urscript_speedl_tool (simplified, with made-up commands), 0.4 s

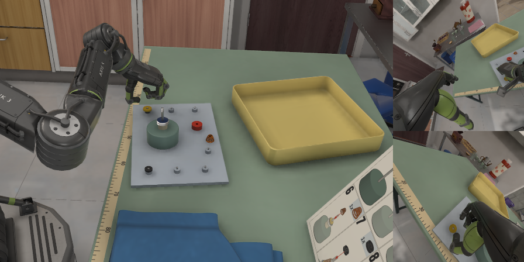R -105 633 991, 1 100 0, 93 -1 38, 21, tips 17 22 106, 17 72 107, 6 43 74, -10 40 66, -21 40 60. L -243 354 1133, 0 100 0, -93 0 -36, 96, tips 15 12 123, 21 -106 124, 4 -106 125, -13 -107 122, -28 -104 102. Base. Camera 674, 2 59 81, 100 -4 0

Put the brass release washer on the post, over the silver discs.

right: speedl(in_tool([0.002, -0.002, 0.006, 0.00, 0.00, 0.00]), a=5)
right: rq_move(199)
right: set_thumb([0.000, 0.000, 0.000])
right: set_index([0.000, 0.000, 0.000])
right: set_middle([0.000, 0.000, 0.000])
right: set_ring([0.000, 0.000, 0.000])
right: set_little([0.000, 0.000, 0.000])
left: speedl(in_tool([0.000, 0.000, 0.000, 0.00, 0.00, 0.00]), a=5)
left: rq_move(0)
left: set_thumb([0.000, 0.000, 0.000])
left: set_index([0.000, 0.000, 0.000])
left: set_middle([0.000, 0.000, 0.000])
left: set_ring([0.000, 0.000, 0.000])
left: set_little([0.000, 0.000, 0.000])
set_base([0.000, 0.000, 0.000])
